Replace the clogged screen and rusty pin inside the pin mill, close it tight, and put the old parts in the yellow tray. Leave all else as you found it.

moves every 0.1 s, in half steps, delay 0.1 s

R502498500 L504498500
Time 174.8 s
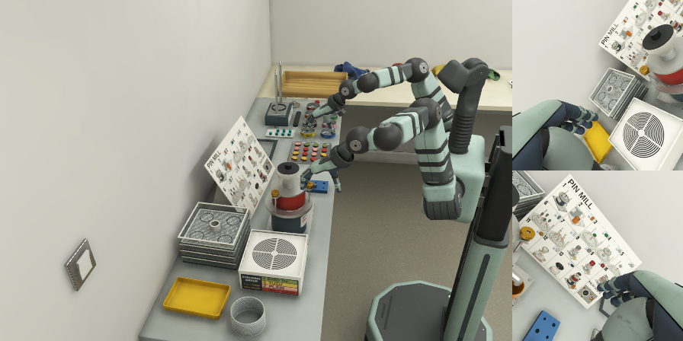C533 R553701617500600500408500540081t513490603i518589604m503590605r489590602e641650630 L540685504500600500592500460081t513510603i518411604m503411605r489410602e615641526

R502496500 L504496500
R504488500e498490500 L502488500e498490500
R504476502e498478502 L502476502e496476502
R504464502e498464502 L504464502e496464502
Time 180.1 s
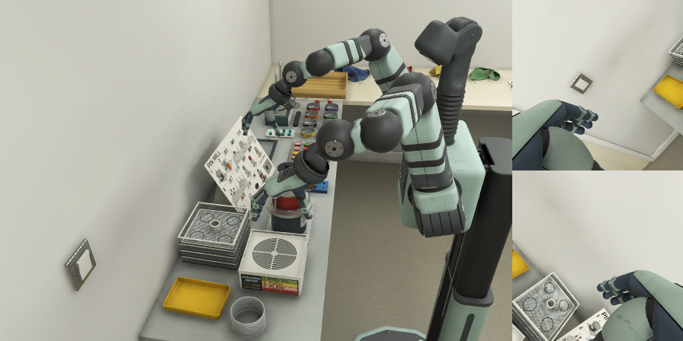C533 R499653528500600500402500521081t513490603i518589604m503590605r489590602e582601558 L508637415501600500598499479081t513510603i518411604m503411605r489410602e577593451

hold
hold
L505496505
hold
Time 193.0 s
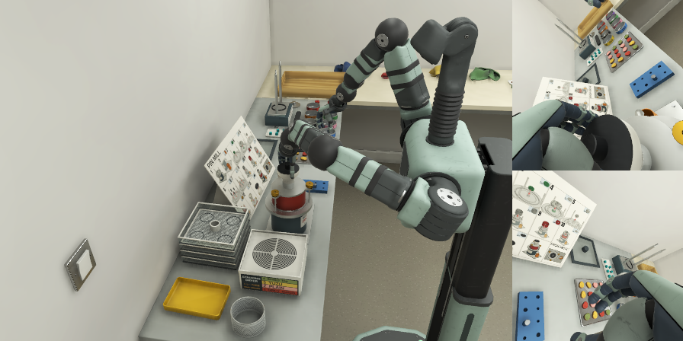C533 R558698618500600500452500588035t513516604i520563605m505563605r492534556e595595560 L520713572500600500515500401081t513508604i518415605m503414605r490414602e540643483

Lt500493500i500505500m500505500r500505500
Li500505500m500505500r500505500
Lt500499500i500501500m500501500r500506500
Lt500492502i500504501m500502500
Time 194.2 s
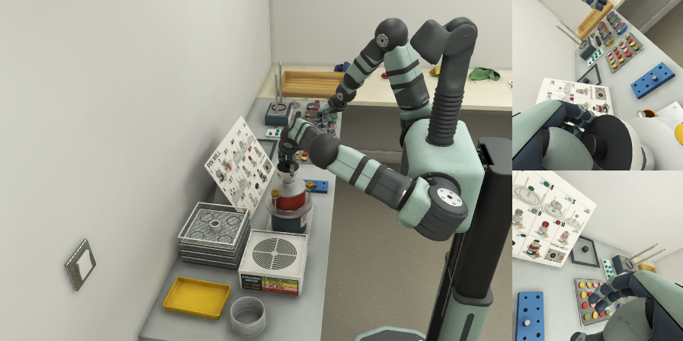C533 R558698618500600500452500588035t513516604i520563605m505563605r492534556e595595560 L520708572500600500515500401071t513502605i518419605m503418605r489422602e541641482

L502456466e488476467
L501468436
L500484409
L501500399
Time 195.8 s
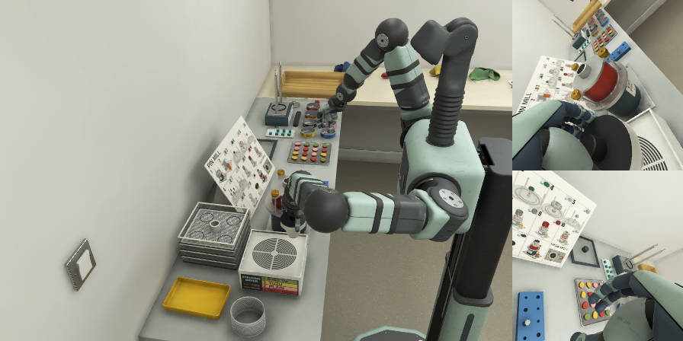C533 R558698618500600500452500588035t513516604i520563605m505563605r492534556e595595560 L520723502500600500515500401071t513502604i518419605m503418605r489422602e533643416

L502538409
L500538409
L501540411
L501544413
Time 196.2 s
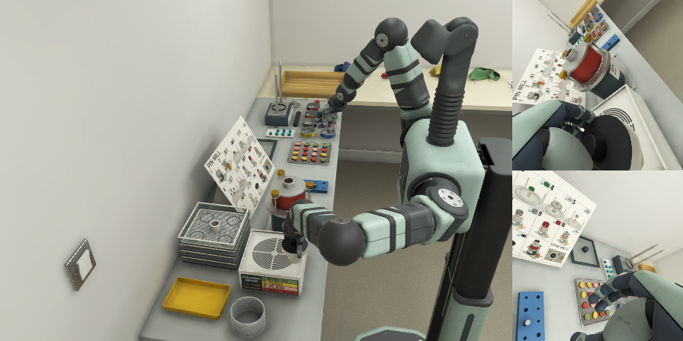C533 R558698618500600500452500588035t513516604i520563605m505563605r492534556e595595560 L520731483500600500515500401071t513502604i518419605m503418605r489422602e540649400

L501548415500500500500e542540439
L502552421e540540445
L501554434e528534465
L501554448500500500500e516526482
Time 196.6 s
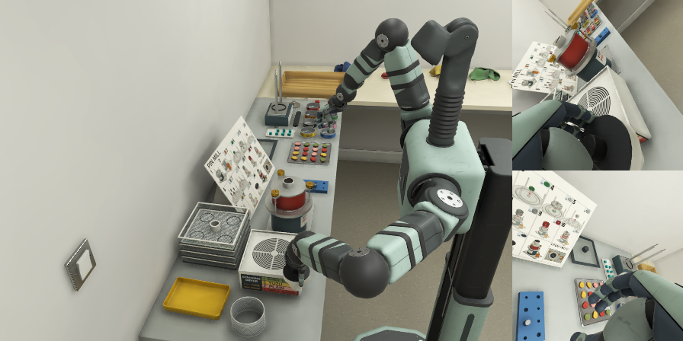C533 R558698618500600500452500588035t513516604i520563605m505563605r492534556e595595560 L520742466500600500515500401071t513502604i518419605m503418605r489422602e548657389

L502558462
L501560472
L500556484
L501548494
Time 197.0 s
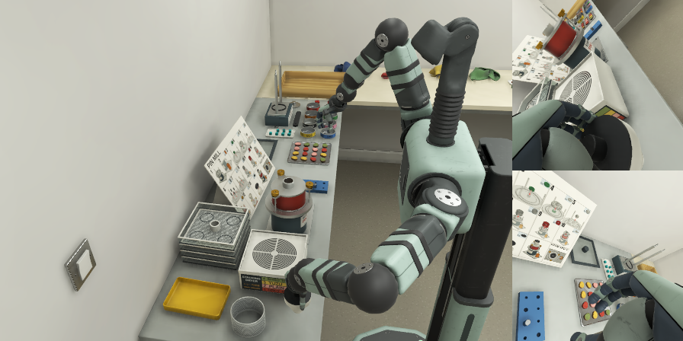C533 R558698618500600500452500588035t513516604i520563605m505563605r492534556e595595560 L521753460500600500515500401071t513502604i518419605m503418605r489422602e549662388

L502536502
L502528502
L502516502
hold
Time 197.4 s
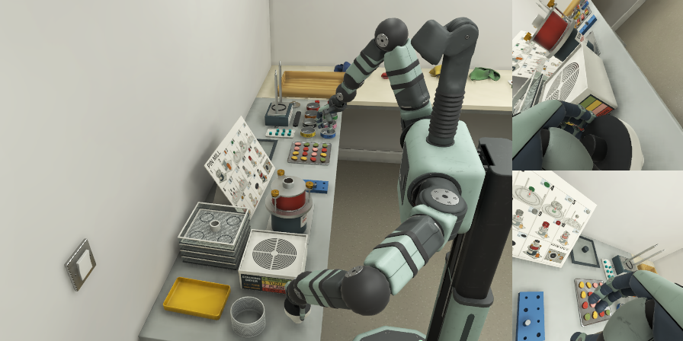C533 R558698618500600500452500588035t513516604i520563605m505563605r492534556e595595560 L521761459500600499514499401071t513502604i518419605m503418605r489422602e547665391

hold
L502498500502498500500
hold
hold
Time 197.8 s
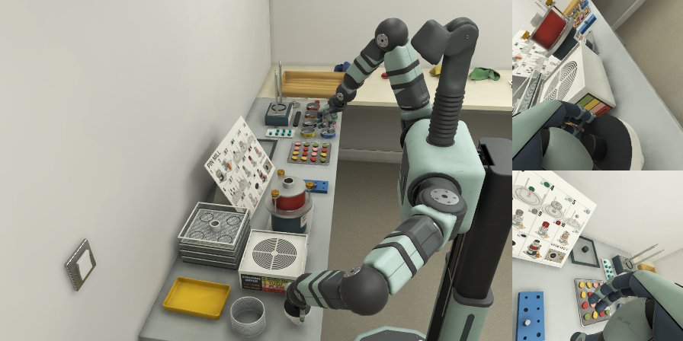C533 R558698618500600500452500588035t513516604i520563605m505563605r492534556e595595560 L521762459500600500515500401071t513502604i518419605m503418605r489422602e547665390

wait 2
L502496502
L500496504
L500498504
hold
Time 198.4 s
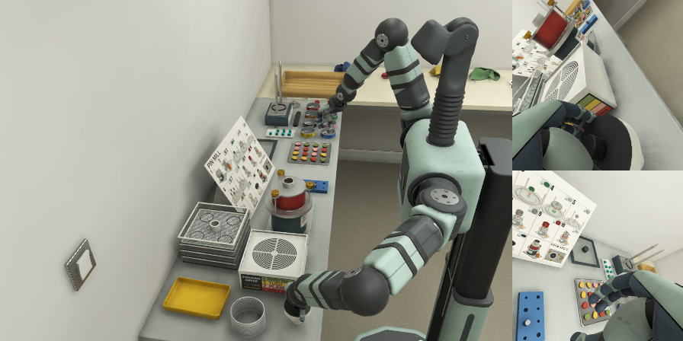C533 R558698618500600500452500588035t513516604i520563605m505563605r492534556e595595560 L520761460500600500515500401071t513502604i518419605m503418605r489422602e547665391

hold
hold
L504500500i499511501r501504500
L502504500
L502508500
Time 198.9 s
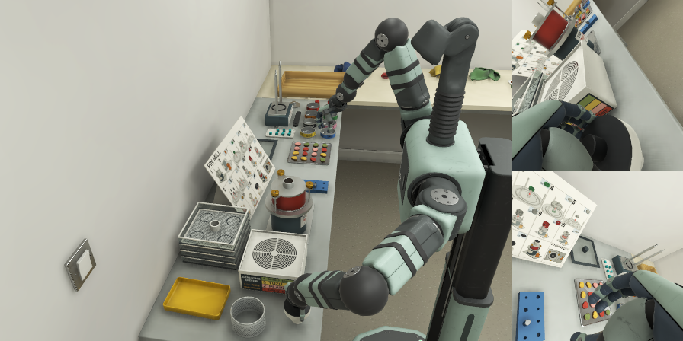C533 R558698618500600500452500588035t513516604i520563605m505563605r492534556e595595560 L520762460500600500515500401071t513502604i517419605m503418605r489422602e546665391

L502508502
L504510502
L502510500
L502508500
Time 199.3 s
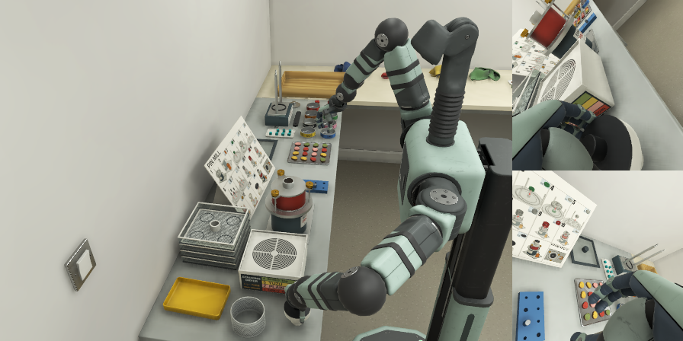C533 R558698618500600500452500588035t513516604i520563605m505563605r492534556e595595560 L521764460500600500515500401071t513503604i517419605m503418605r489422602e546666392

L502508502
L502508500
L502498500
hold
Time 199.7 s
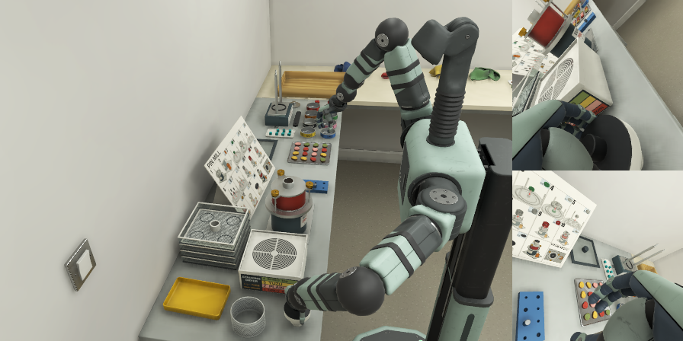C533 R558698618500600500452500588035t513516604i520563605m505563605r492534556e595595560 L521765460500600500515500401071t513503604i517419605m503418605r489422602e545667392

hold
hold
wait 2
Lt499484501i499509501
Lt500493501i500504500m500502500r500501500
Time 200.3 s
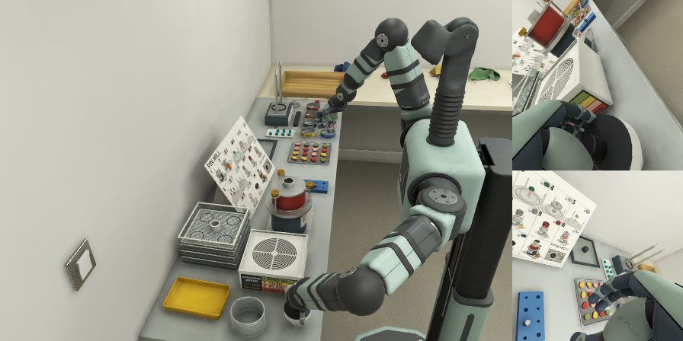C533 R558698618500600500452500588035t513516604i520563605m505563605r492534556e595595560 L520765460500600500515500401074t513504604i518418605m503417605r489421602e545667392

Lt500501500i500499500m500499500r500499500
hold
Li500499500m500499500r500499500
L502496500t500500501i500499500m500499500r500499500
L502484498t500502500i500498500m500498500r500497500
L502470500t500505499i500494500m500495500r500493500
L502458500t500505498i500494499m500494500r500490500
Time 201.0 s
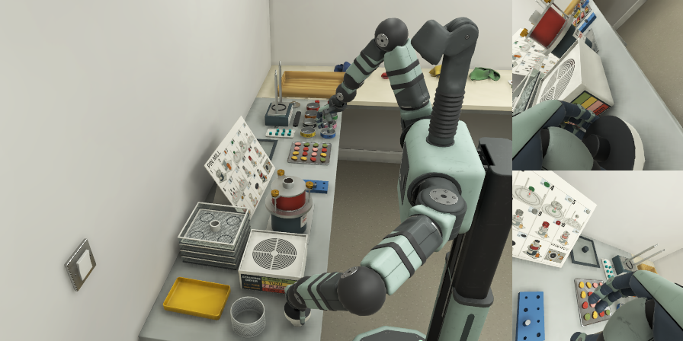C533 R558698618500600500452500588035t513516604i520563605m505563605r492534556e595595560 L520762460500600500515500401080t513507604i518414605m503414605r489417602e546665391

L504452500t500504499
L504444500i500499500
L502440500
L502432500
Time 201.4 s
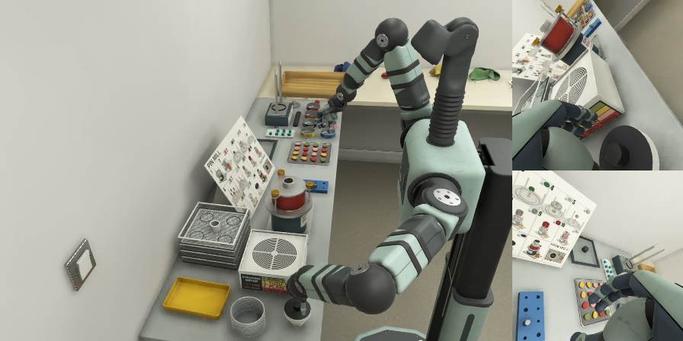C533 R558698618500600500452500588035t513516604i520563605m505563605r492534556e595595560 L521751460500600501515500401081t513511603i518410604m503410605r489410602e550660388

L504424502498496500500
L504418502498492500500
L504416502498490500500e528482481
L506404503500488500500e532480479
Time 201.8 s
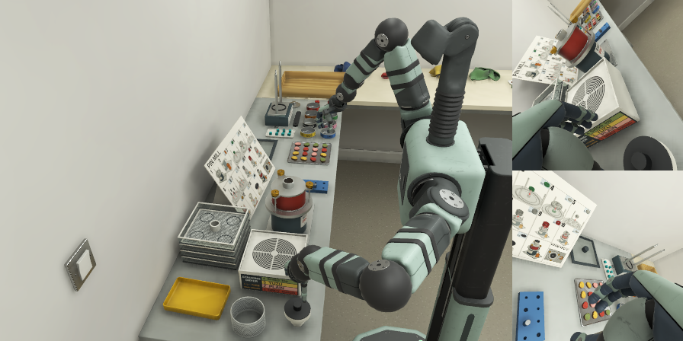C533 R558698618500600500452500588035t513516604i520563605m505563605r492534556e595595560 L521732460500600500521500402081t513511603i518411604m503410605r489410602e556654383

L506394503500486500500
L506396503500486500500
L506410503498488500500
L504432504498492500500
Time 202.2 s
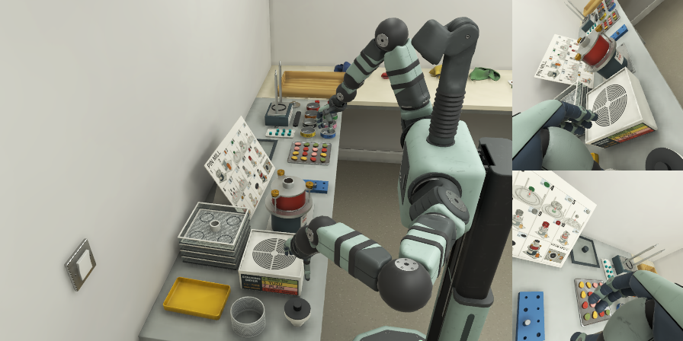C533 R558698618500600500452500588035t513516604i520563605m505563605r492534556e595595560 L522714461500600500529500404081t513511603i518411604m503410605r489410602e562649380

L504452504500494500500
L504476502
hold
L502498500
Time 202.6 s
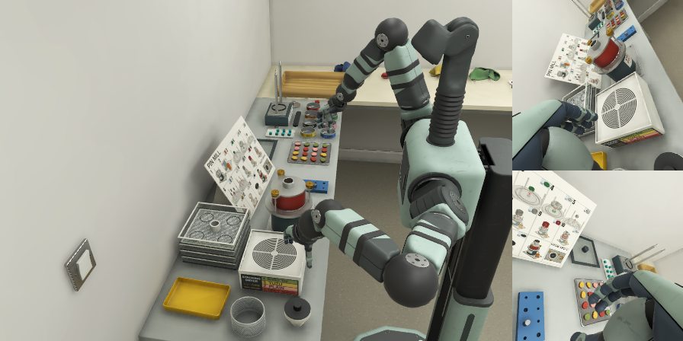C533 R558698618500600500452500588035t513516604i520563605m505563605r492534556e595595560 L522707461500600500532500405081t513511603i518411604m503410605r489410602e563647380

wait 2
R500502500
R496506496498504496500
R489512491497508494500e480508500
R480518484495514490500e474512501
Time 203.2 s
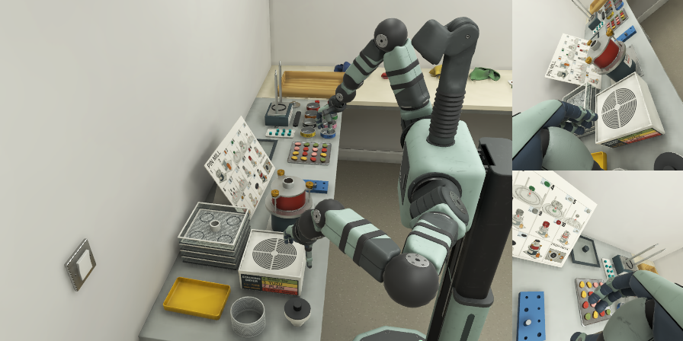C533 R557699617502600499454502589035t513516604i520563605m505563605r492534556e593596560 L522707461500600500532500405081t513511603i518411604m503410605r489410602e563647380

R473526477495518488500e466516500
R467530469497524488500e455522497
R462532460499530490500e451526497
R457534450501534492500e447530496
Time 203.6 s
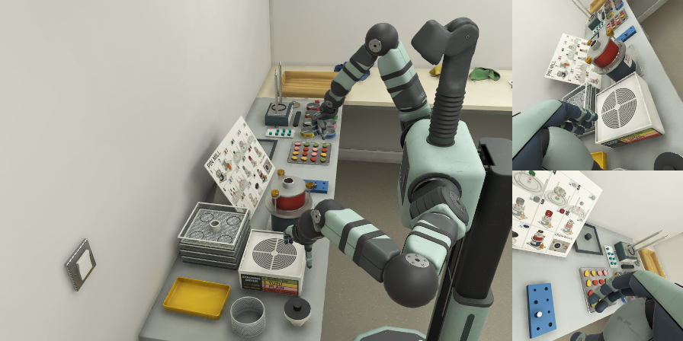C533 R551705612509599495468508594035t513516604i520563605m505563605r492534556e585600559 L522707461500600500532500405081t513511603i518411604m503410605r489410602e563647380

R457534440501538494500e445534496
R458532430504544498500e445538494
R462530422506548501500e447540494
R469528417509548505500e451542493
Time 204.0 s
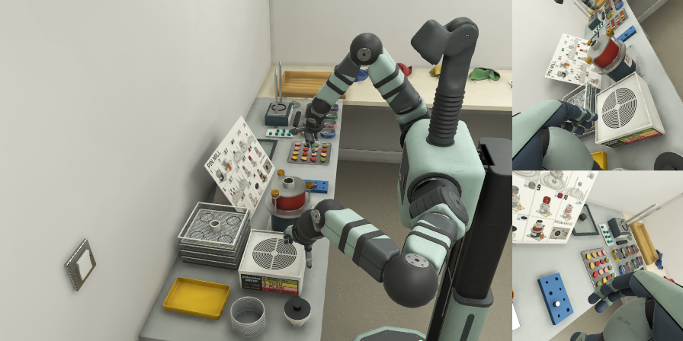C533 R542712598511599494497507600035t513516604i520563605m505563605r492534556e574607558 L522707461500600500532500405081t513511603i518411604m503410605r489410602e563647380

R477524414509548507500e455540493
R487520415507546507500e459538492
R494514420507544507500e465536494
R501508430507540507500e471532495
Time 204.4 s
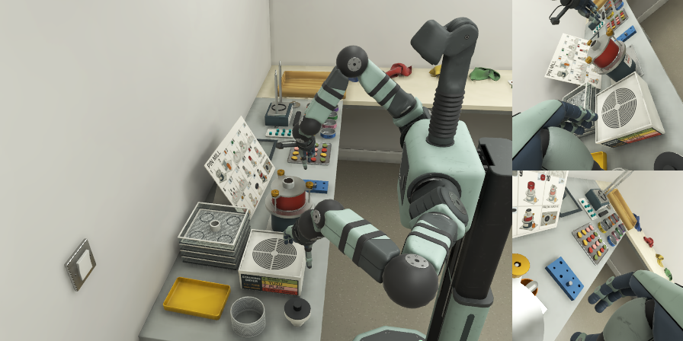C533 R537717580505600497530502595035t513516604i520563605m505563605r492534556e566615557 L522707461500600500532500405081t513511603i518411604m503410605r489410602e563647380

R504506441505534506500e477528494
R506502457502526504500e483520496
R507502473502516502500e490514497
R505500489
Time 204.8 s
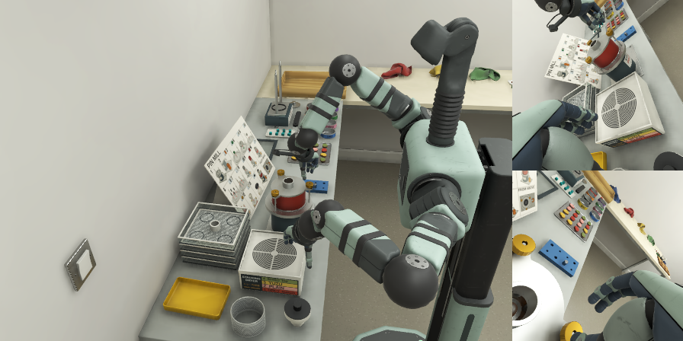C533 R537718568501600500551500586035t513516604i520563605m505563605r492534556e563619556 L522707461500600500532500405081t513511603i518411604m503410605r489410602e563647380

R504500498500502500500
hold
hold
hold
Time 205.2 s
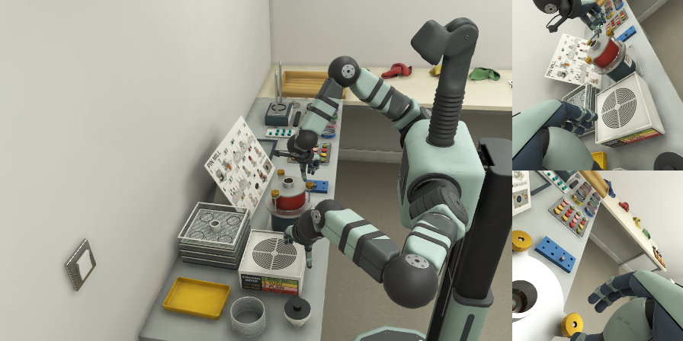C533 R537718568501600500552500585035t513516604i520563605m505563605r492534556e562619556 L522707461500600500532500405081t513511603i518411604m503410605r489410602e563647380

hold
R504500504
hold
R504498504
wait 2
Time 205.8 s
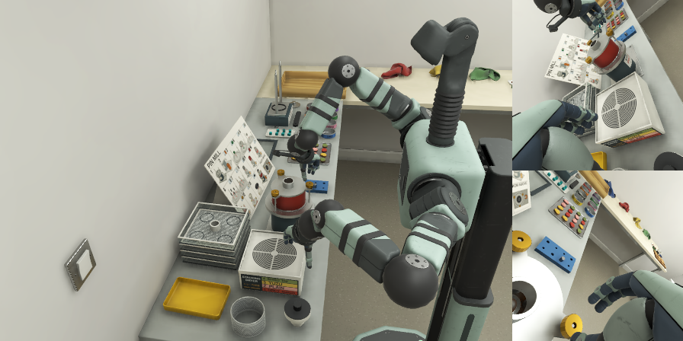C533 R538718568500600500552500585035t513516604i520563605m505563605r492534556e562619556 L522707461500600500532500405081t513511603i518411604m503410605r489410602e563647380

R504502502
R508514501
R510526501
R510532501
R508532501
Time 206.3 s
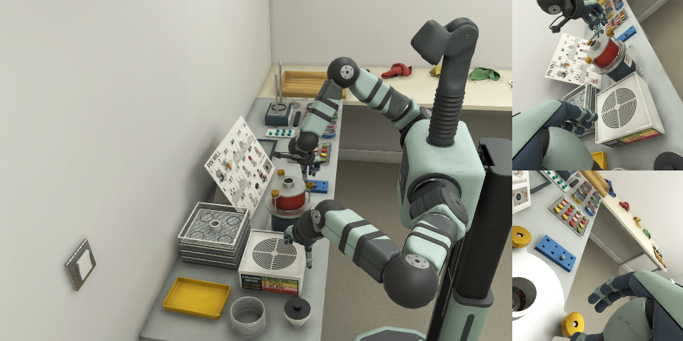C533 R539723568501600500552500585035t513516604i520563605m505563605r492534556e561621557 L522707461500600500532500405081t513511603i518411604m503410605r489410602e563647380

R506530501
R504526502
R502516500
hold
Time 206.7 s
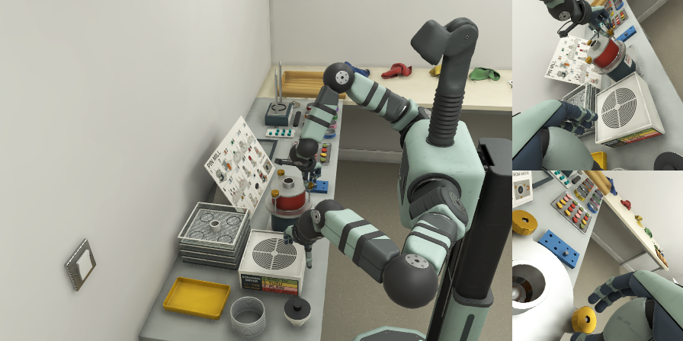C533 R539728568501600500552500585035t513516604i520563605m505563605r492534556e558625557 L522707461500600500532500405081t513511603i518411604m503410605r489410602e563647380

hold
hold
Rt500503500i500497500m500497500
R504498502500498500500t500504500i500495500m500495500
Rt500504500
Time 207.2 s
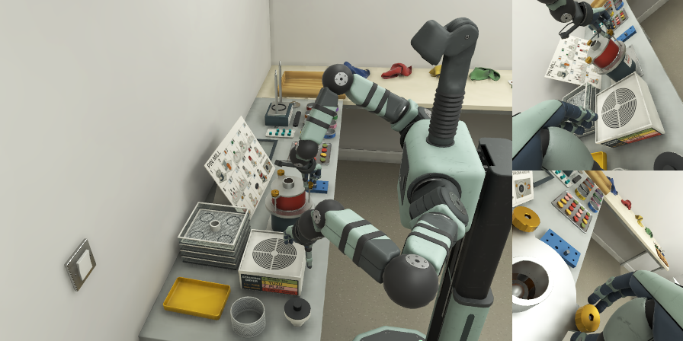C533 R539728568501600500552500585030t513518604i520561605m505561605r492534556e558625557 L522707461500600500532500405081t513511603i518411604m503410605r489410602e563647380

Rt500504500i500496500m500495500
R502500500500498502500t500503500i500496500m500495500
Rt500504500i500496500m500495500
Rt500499500i500501500m500495500
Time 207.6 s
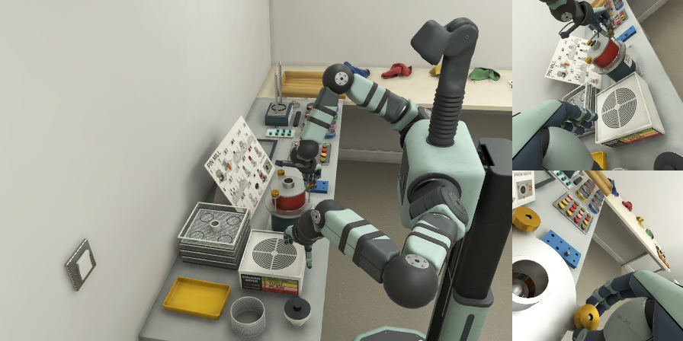C533 R539728567500600500551500586022t513521605i520557605m505555606r492534556e559625557 L522707461500600500532500405081t513511603i518411604m503410605r489410602e563647380

R502500502500498500500t501509498i499496499m500496498r500500499
Rt502519494i499490497m500492496r500500497
R502500502500494500500t502520494
R502498502500490500500t501518495
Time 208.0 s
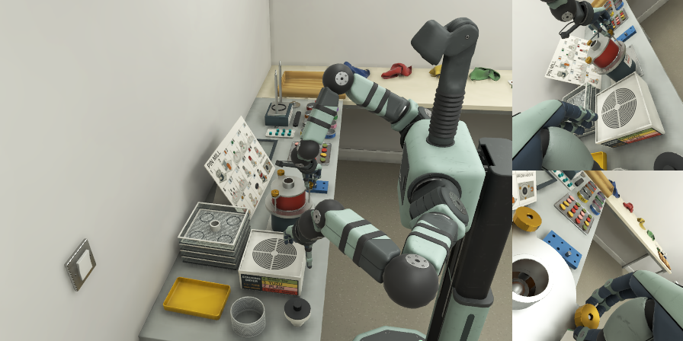C533 R539728567500600500548500588020t513523604i520556605m505554605r492534553e559625557 L522707461500600500532500405081t513511603i518411604m503410605r489410602e563647380

R502498502500482500500t501519494i498489497m500491497r500500498
R502498502500472500500r500500498
R502498502500460500500t502520493r500500498
R502498502500446500500m499491496r500500498
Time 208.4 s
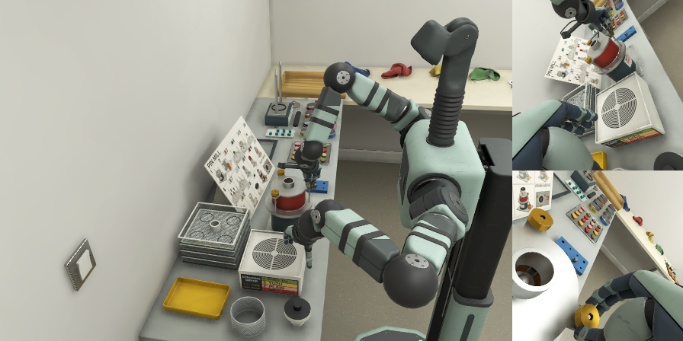C533 R539728567500600500526500596019t513523604i519556605m505554605r492534551e560623555 L522707461500600500532500405081t513511603i518411604m503410605r489410602e563647380

R502500504500432500500t502521493i499488497m499490496r500500498
R500500504500410500500r500500498
R500500504500392500500t502522492i499488496r500501498e520476520
R502500504498386500500i498488496m500490496
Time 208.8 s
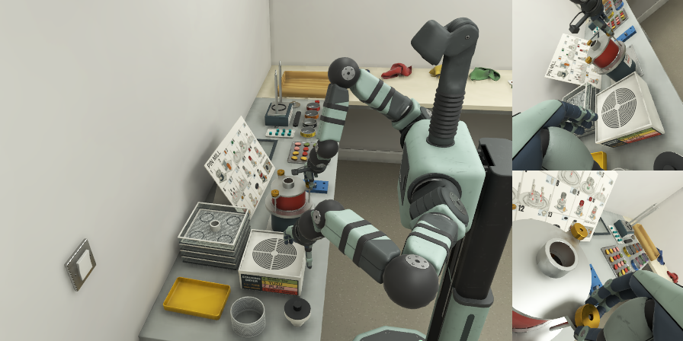C533 R539728567500600500460500592019t513523604i520556605m504553605r492534548e563618555 L522707461500600501532501405081t513511603i518411604m503410605r489410602e563647380

R502500502498390498500t502526490i498486495m500489495r500501499
R502502502500406500500r500501499
R502502500500422500500i498485495
R502502500500432500500r500501499
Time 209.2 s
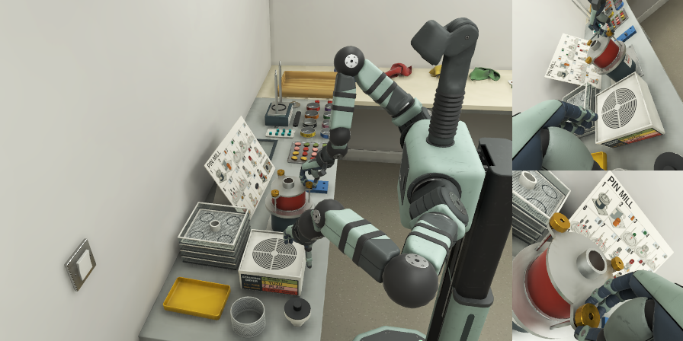C533 R539728568500600500416500555018t513524604i520556605m504553605r492536547e571616573 L522707461500600500532500405081t513511603i518411604m503410605r489410602e563647380

R502502500498436500500
R504502500498436498500
R504502498498434498500e598554624
R504502498500434500500
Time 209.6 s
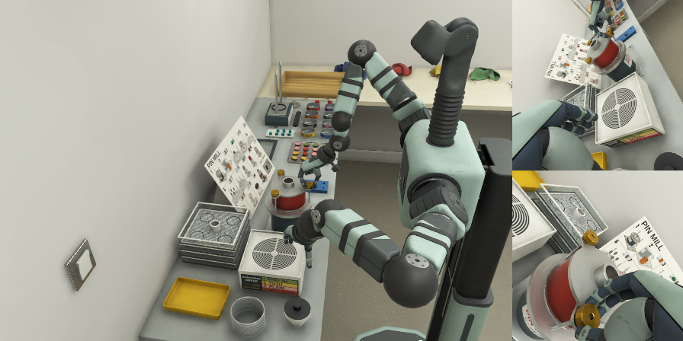C533 R539728568500600500401500512018t512524604i520556605m504553605r492536547e589622599 L522707461500600500532500405081t513511603i518411604m503410605r489410602e563647380

R504504498498426500500
R504504496500410498500 L502500498
R504502496500398498500
R504502496498388498500
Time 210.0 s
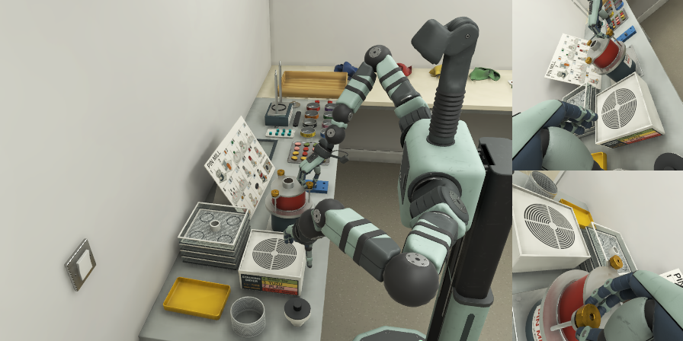C533 R539728568500600501411500454018t511524604i520556605m504553605r492536547e602631611 L522707462500600500532500405081t513511603i518411604m503410605r489410602e563647380

R504502498498384498500t505525490
R506502497500380498500
R506502497500380498500
R506500499500380498500
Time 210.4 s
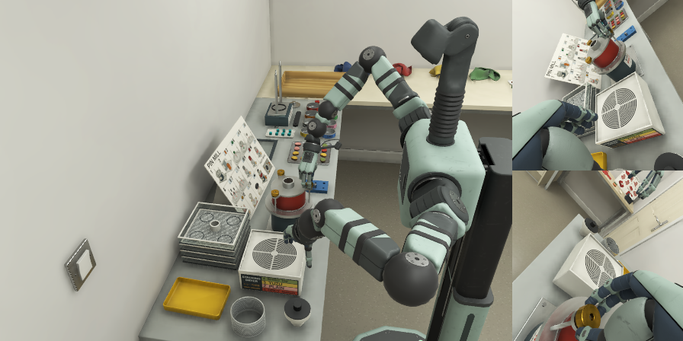C533 R539728568499600500476500403018t511524604i520555605m504553605r492536547e591629606 L522707461500600500532500405081t513511603i518411604m503410605r489410602e563647380

R506500499500380498500
R506500499502380498500
R506498499502390498500
R504498500500416496500
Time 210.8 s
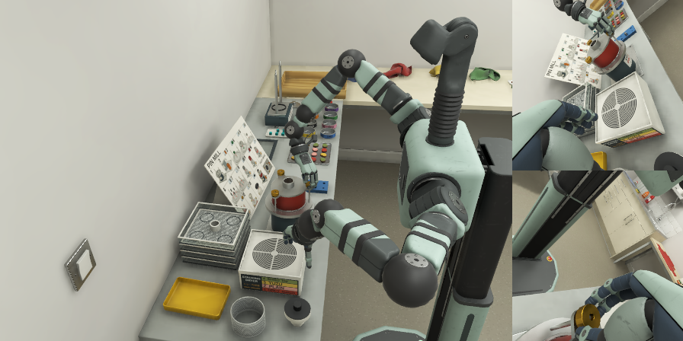C533 R539728568499600500556501417018t512524604i520555605m504553605r492536547e571626587 L522708461500600500532500405081t513511603i518411604m503410605r489410602e563647380

R504498500500444498500
R506500501500472500500
hold
Rt505526489
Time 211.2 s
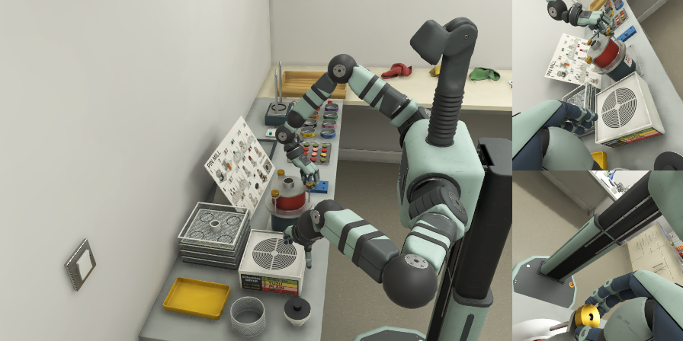C533 R539728567499600500575500434018t512523604i520555605m504553605r492536547e566625578 L522707461500600500532500405081t513511603i518411604m503410605r489410602e563647380

hold
Rt503518494i498491497m500493497
R506498503t500504499i500498499m500498499
R506498503502504498500t500499500i500501500m500501500
hold
R504500504500508500500t501500500i500501500m500501500
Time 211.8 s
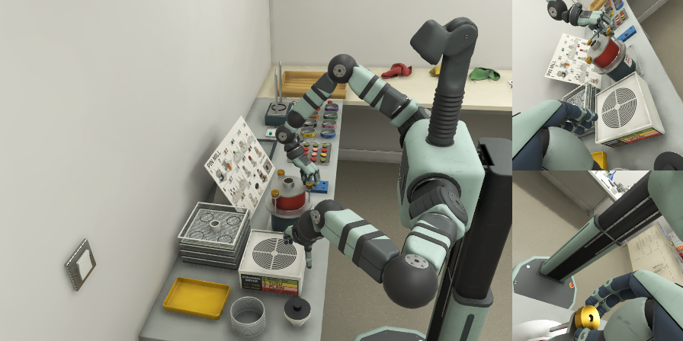C533 R539728567500600500575500433022t511520604i520556605m504554605r492536547e566625579 L522707461500600500532500405081t513511603i518411604m503410605r489410602e563647380

R504500504500518500500i500501500m500501500e513508529
R504500504500538500500t501498500i500504500m500504500
R504500502500572500500t501494500i500507500m500509500r500499503
R502500500500600500500t501493500m501508500r500499504
